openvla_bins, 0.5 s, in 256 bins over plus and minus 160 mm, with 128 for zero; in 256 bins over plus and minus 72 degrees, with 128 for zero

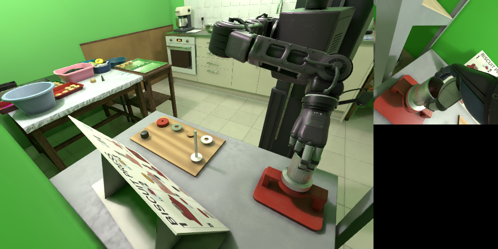R 288 80 414, 8 81 58, -54 53 -66, 46, tips 13 10 104, 21 68 105, 5 69 105, -8 34 49, -18 34 44. Base. Camera 1327, -7 -81 -58

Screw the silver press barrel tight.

128 128 128 130 150 144 158 128 112 130 129 136 129 128 136 129 128 128 128 128 128 128 128 128 128
